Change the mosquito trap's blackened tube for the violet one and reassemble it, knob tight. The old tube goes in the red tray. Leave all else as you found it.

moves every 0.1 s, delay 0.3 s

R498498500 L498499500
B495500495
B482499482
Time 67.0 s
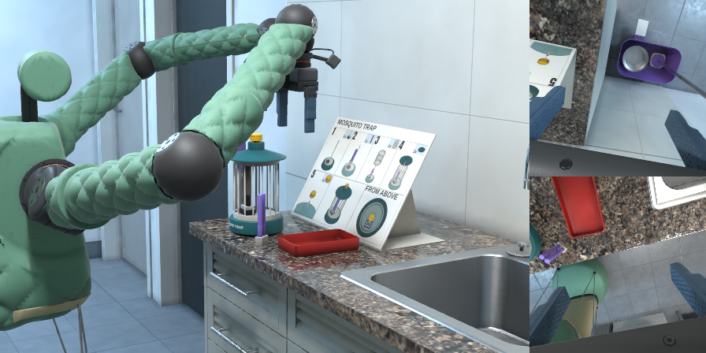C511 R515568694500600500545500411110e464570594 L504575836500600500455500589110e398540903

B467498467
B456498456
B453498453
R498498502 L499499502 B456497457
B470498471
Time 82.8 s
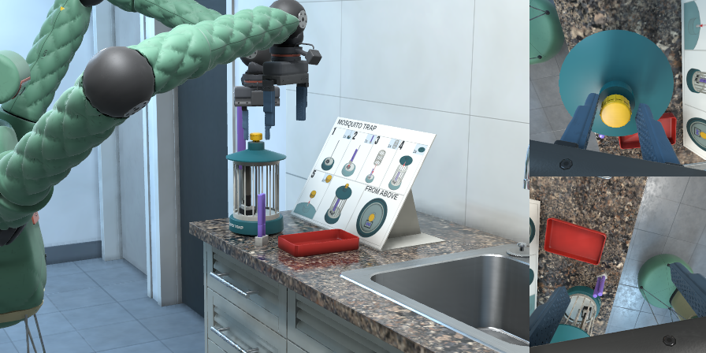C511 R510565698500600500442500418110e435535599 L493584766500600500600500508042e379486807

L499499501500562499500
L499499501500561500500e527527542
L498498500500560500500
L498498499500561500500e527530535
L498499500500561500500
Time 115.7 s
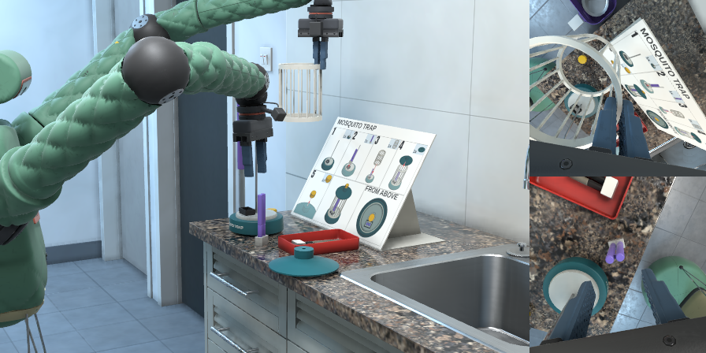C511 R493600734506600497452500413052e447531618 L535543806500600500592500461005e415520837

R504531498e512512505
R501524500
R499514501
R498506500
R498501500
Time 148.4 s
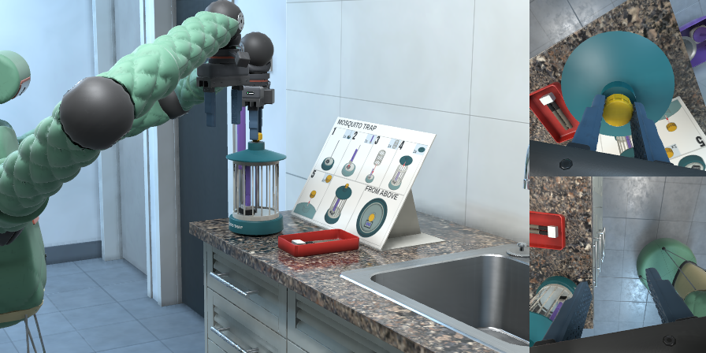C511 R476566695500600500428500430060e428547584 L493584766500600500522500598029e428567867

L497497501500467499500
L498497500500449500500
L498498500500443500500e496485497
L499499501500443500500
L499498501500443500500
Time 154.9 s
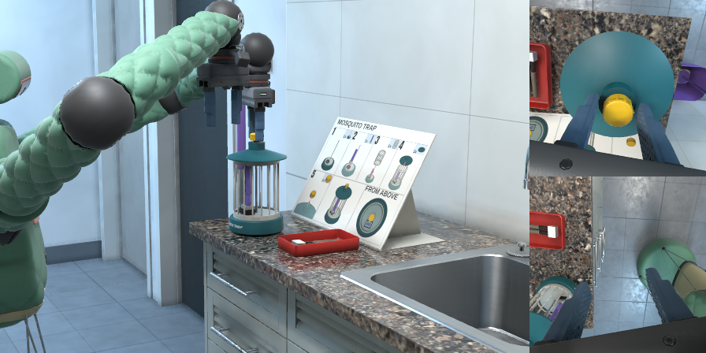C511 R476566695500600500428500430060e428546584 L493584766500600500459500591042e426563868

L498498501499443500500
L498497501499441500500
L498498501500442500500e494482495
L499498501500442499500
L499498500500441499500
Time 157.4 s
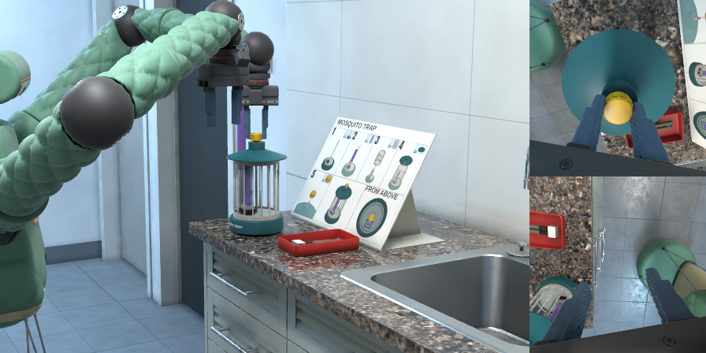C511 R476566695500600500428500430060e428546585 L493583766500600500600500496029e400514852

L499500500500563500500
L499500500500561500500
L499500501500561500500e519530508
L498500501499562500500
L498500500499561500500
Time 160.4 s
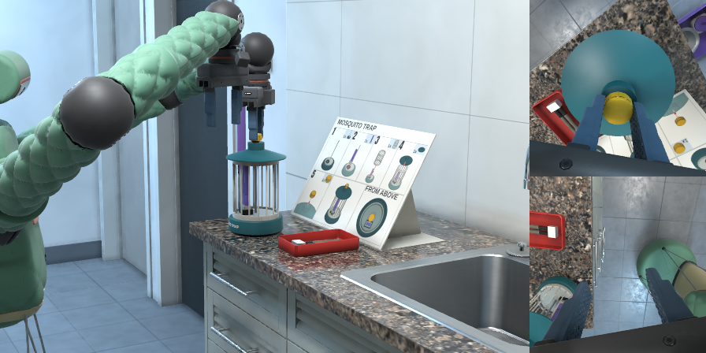C511 R476566695500600500428500430060e428546585 L493584766500600500534500594029e425560868

L499498501
hold
L497497500
L497496501
L498487501e497487495
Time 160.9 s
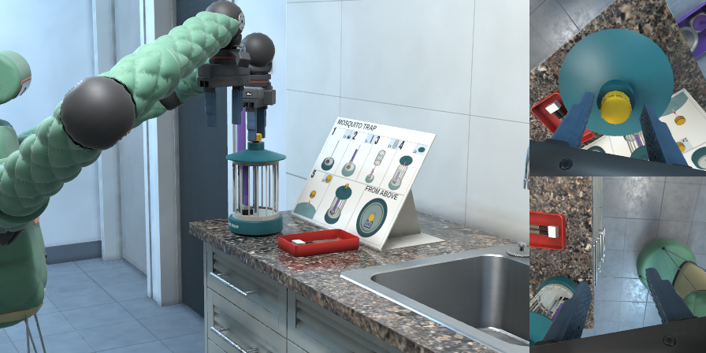C511 R476566695500600500428500430060e428546585 L493584766500600500535500594052e425560868

L499474501e492473492
L498456500e492469487
L498448500e495473484
L498455500e494474485
L499469501e492475488
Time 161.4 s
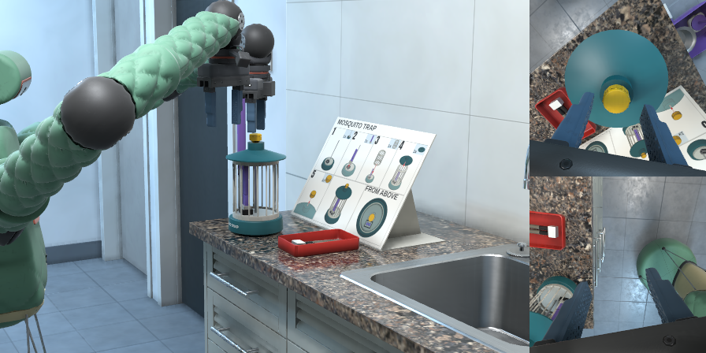C511 R476566695500600500428500430060e428547584 L493576766500600501535500594052e422553867

L499485502e496487493
L499493502e501497495
Le504503497
hold
hold
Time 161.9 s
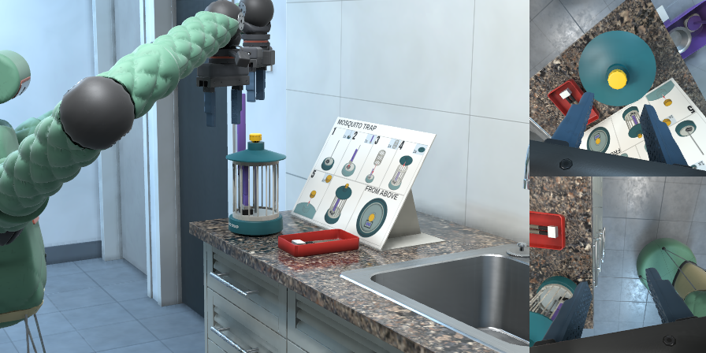C511 R476566695500600500428500430060e428546584 L493560766500600500535500594052e417539861

hold
hold
hold
hold
hold
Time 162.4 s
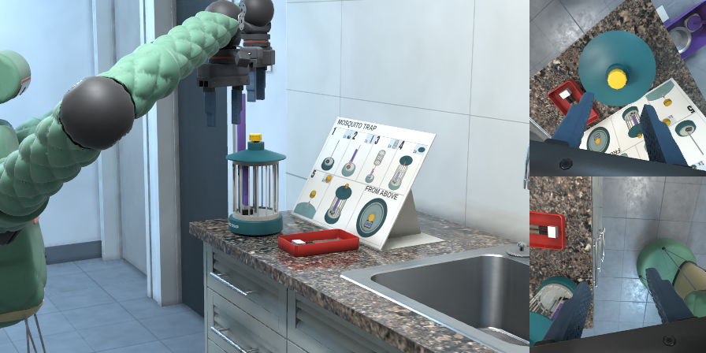C511 R476566695500600500428500430060e428546584 L493560766500600500535500594052e417539861

hold
hold
hold
hold
hold
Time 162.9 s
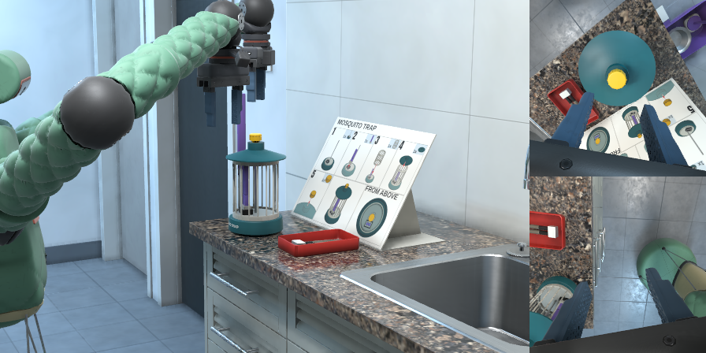C511 R476566695500600500428500430060e428546584 L493560766500600500535500594052e417539861

hold
hold
hold
hold
hold
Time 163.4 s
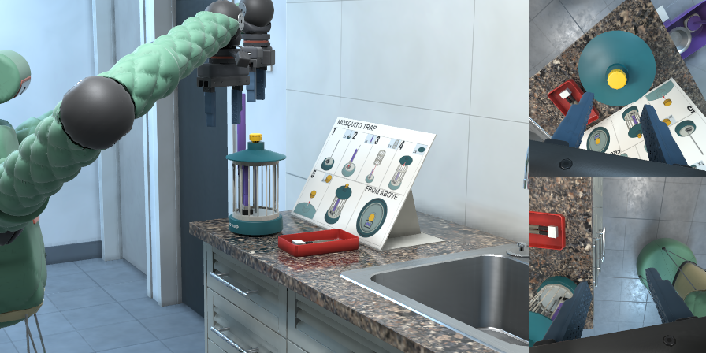C511 R476566695500600500428500430060e428546584 L493560766500600500535500594052e417539861

done
